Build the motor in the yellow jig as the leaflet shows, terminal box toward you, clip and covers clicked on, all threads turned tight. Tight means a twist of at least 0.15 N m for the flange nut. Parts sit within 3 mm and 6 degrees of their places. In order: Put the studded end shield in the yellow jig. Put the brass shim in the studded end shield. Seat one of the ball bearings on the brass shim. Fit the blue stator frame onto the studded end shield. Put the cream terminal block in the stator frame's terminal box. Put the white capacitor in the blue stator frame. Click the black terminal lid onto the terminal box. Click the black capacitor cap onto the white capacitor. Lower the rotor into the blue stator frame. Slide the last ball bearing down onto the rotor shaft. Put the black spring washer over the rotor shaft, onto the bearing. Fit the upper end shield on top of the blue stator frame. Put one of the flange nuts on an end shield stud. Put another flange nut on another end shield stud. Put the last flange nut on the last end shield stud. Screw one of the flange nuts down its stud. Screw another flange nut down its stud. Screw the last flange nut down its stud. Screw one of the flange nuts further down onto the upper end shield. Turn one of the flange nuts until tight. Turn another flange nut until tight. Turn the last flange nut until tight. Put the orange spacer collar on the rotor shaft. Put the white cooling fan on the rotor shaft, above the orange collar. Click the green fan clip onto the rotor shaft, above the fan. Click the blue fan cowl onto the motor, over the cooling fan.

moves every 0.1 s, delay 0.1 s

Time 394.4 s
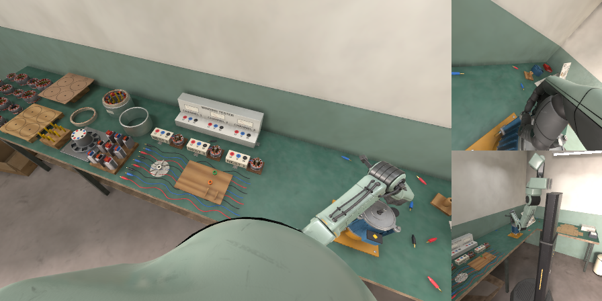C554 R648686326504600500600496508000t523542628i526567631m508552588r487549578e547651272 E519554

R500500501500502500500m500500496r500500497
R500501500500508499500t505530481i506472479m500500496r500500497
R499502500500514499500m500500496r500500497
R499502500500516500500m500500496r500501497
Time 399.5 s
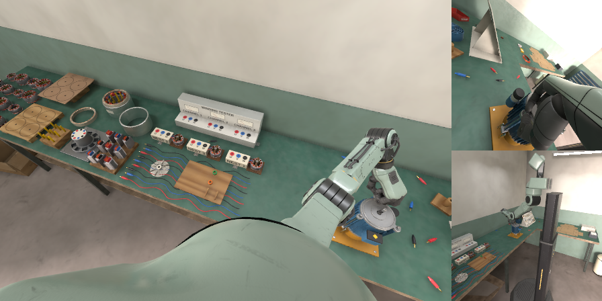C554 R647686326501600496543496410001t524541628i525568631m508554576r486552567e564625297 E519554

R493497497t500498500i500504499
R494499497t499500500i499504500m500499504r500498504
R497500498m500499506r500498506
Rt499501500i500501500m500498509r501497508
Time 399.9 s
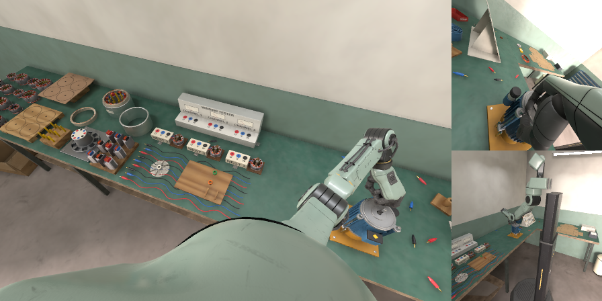C554 R644685325501600496543496410006t524538628i524573630m508554577r486551568e562629296 E519554

Rt499500500m500499508r501499507
Rm500500506r501499506
R500499500500499500500m500500504r500500504
R501498500500491500500
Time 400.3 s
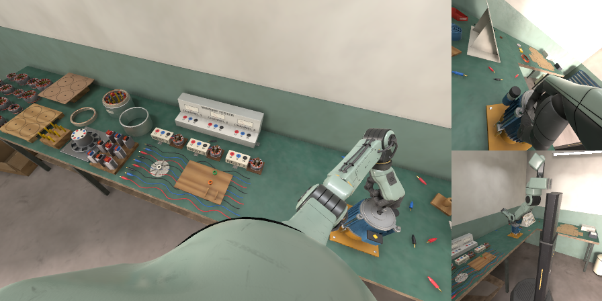C554 R644685325501600496543495410005t523539628i524574630m508552587r487549577e562629295 E519554

R502498501500482500500r500500501
R502498501501476500500r500500501
R502499501501473500500m500500501
R503500500500472499500
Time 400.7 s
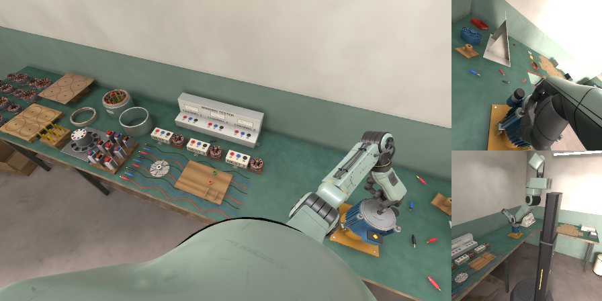C554 R644684325502600496563496422005t523539628i524574630m508552589r487548579e557636291 E519554

R503501500500472499500
R503501500501472500500
R503500501501472500500
R503500501501472500500
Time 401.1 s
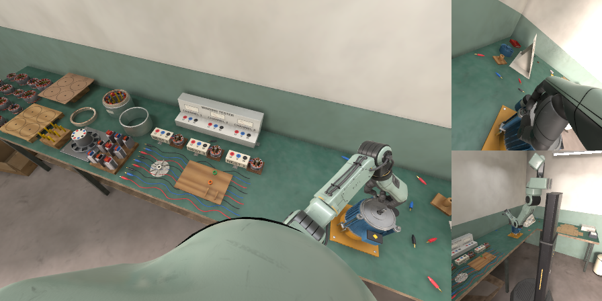C554 R646684325503600498590496456005t523539628i524574630m508552590r487549580e550646282 E519554

R503500501501472500500
R504500500501472500500
R504500501501473499500
R502503501501477499500
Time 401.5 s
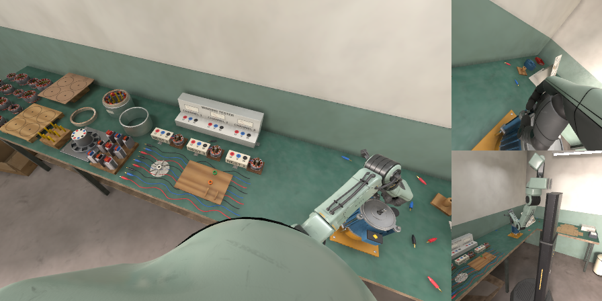C554 R647684326504600499600496497005t523539628i524574630m508552590r487549580e547650274 E519554

R502504500501482500500
R501503500501490500500
hold
R500501500500500500500
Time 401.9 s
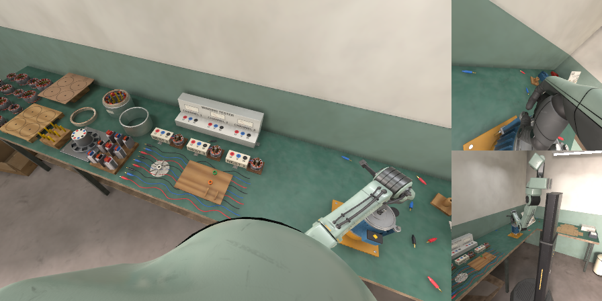C554 R648685326504600501597496524005t523539628i524574630m508552590r487549580e547652270 E519554

hold
Rt499501500i499499500
Rt499504500i500496500
R500500500500499500500
Rt500504500i500496500
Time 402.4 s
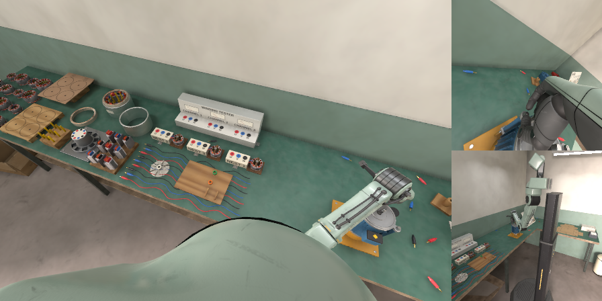C554 R648686326504600501597496525003t522540628i524573630m508552590r487549580e547652270 E519554

Rt500498500i500496501
Ri500496501
Ri500495500
Rt501505498i501495497
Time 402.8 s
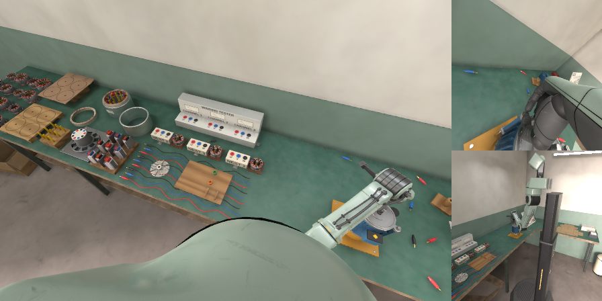C554 R648686326504600501597496525001t522540629i524568631m508552590r487549580e547652270 E519554

R500500500500502500500t502518492i503486491m500500497r500500497
R499501499500508500500t504526485i505479484m500499496r500500496
R499501500500515500500t504526485i505478484
R499501500500519500500t504524486i504479485m500500496r500500497
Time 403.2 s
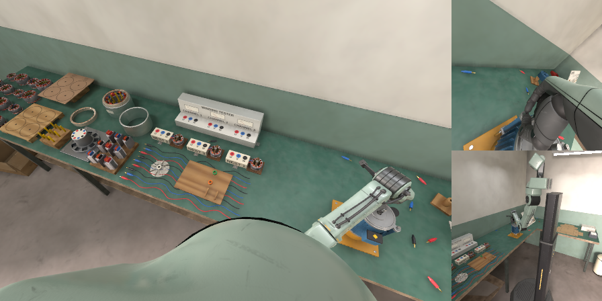C554 R648686326504600501598496520000t522542628i525566630m508552587r487549577e547652270 E519554

R499501500500519500500t505526484i505476483m500500496r500500497
R499502500499519501500t507529481i506474480m500500496r500500497
R499502500499519501500m500500496r500500497
R499502500500519500500i506473479m500500496r500501497
